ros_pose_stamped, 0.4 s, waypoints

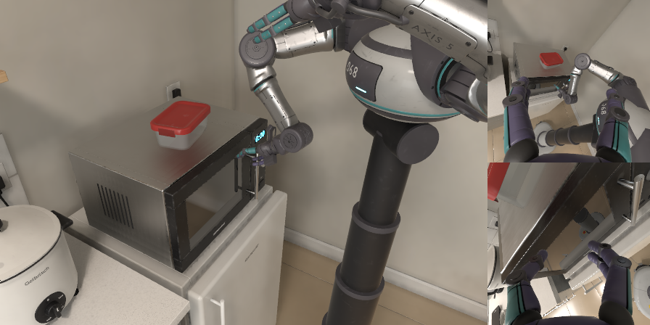R 276 -211 1152, 53 -58 -62, -82 -19 -53, 46, tips 0 -30 96, 8 27 97, -8 27 97. L 315 106 1577, 9 -92 -37, -88 -25 41, 83, tips 0 50 96, 8 -49 97, -8 -49 97. Camera 495 598 1671, -21 -82 -54, -97 24 1
right_pose: {position: {x: 0.2762, y: -0.2107, z: 1.1521}, orientation: {x: 0.637, y: -0.635, z: 0.437, w: 0.018}}
right_gripper: {position: 0.0458}
right_thumb: {thumb_x: 0.0000, thumb_y: -0.0301, thumb_z: 0.0963}
right_index: {index_x: 0.0076, index_y: 0.0270, index_z: 0.0971}
right_middle: {middle_x: -0.0076, middle_y: 0.0270, middle_z: 0.0969}
left_pose: {position: {x: 0.3146, y: 0.1063, z: 1.5769}, orientation: {x: 0.724, y: -0.402, z: 0.316, w: 0.463}}
left_gripper: {position: 0.0832}
left_thumb: {thumb_x: 0.0000, thumb_y: 0.0500, thumb_z: 0.0960}
left_index: {index_x: 0.0076, index_y: -0.0494, index_z: 0.0967}
left_middle: {middle_x: -0.0076, middle_y: -0.0494, middle_z: 0.0967}

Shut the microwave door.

right_pose: {position: {x: 0.2716, y: -0.2053, z: 1.1558}, orientation: {x: 0.637, y: -0.635, z: 0.437, w: 0.019}}
right_gripper: {position: 0.0448}
right_thumb: {thumb_x: 0.0000, thumb_y: -0.0290, thumb_z: 0.0965}
right_index: {index_x: 0.0076, index_y: 0.0274, index_z: 0.0971}
right_middle: {middle_x: -0.0076, middle_y: 0.0274, middle_z: 0.0969}
left_pose: {position: {x: 0.3147, y: 0.1060, z: 1.5768}, orientation: {x: 0.724, y: -0.403, z: 0.316, w: 0.462}}
